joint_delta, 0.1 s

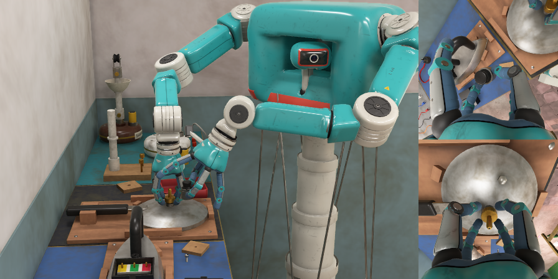R joints 64 19 -71 60 69 -77 -43, 518 -100 65, 0 0 -100, -9 100 0, 36, tips 0 -25 123, 25 0 123, 0 25 123, -24 0 123. L joints 54 24 -48 76 -131 65 -76, 593 67 156, 41 -34 -85, -61 -79 2, 21, tips 0 16 123, 75 0 122, 0 -19 122, -75 0 122. Torso joints 550. Base. Camera 1342 927 617, -66 -70 -29, -73 69 0

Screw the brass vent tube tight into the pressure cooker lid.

R511501481497517509226499t500500500i500500500m500500500r499500500 L500501500501500500500486t500486493i500500499m500520489r500500500 B500500500
